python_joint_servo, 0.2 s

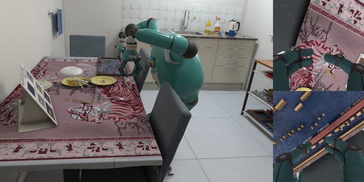R joints 96 125 -99 107 -76 63 -53, 317 -584 89, 0 -2 -100, -62 -78 2, 30, tips 0 -24 145, 12 23 146, -12 23 147. L joints 109 113 -69 99 -71 103 34, 401 498 289, 0 0 -100, 94 34 0, 21, tips 0 20 130, 12 -18 130, -12 -18 130. Torso joints 398. Base. Camera 588 1640 690, -18 -91 -38, -98 17 6
right.servo_j([1.679, 2.190, -1.729, 1.863, -1.322, 1.108, -0.930])
right.gripper.move(0.030)
right.move_thumb(0.000, -0.024, 0.145)
right.move_index(0.012, 0.023, 0.146)
right.move_middle(-0.012, 0.023, 0.147)
left.servo_j([1.895, 1.979, -1.197, 1.725, -1.237, 1.795, 0.597])
left.gripper.move(0.021)
left.move_thumb(0.000, 0.020, 0.130)
left.move_index(0.012, -0.018, 0.130)
left.move_middle(-0.012, -0.018, 0.130)
torso.move(0.398)
base.move(0.000, 0.000, 0.000)

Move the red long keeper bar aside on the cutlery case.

right.servo_j([1.669, 2.191, -1.703, 1.918, -1.337, 1.115, -1.263])
right.move_thumb(0.000, -0.024, 0.146)
right.move_index(0.012, 0.023, 0.147)
left.gripper.move(0.022)
left.move_thumb(0.000, 0.021, 0.130)
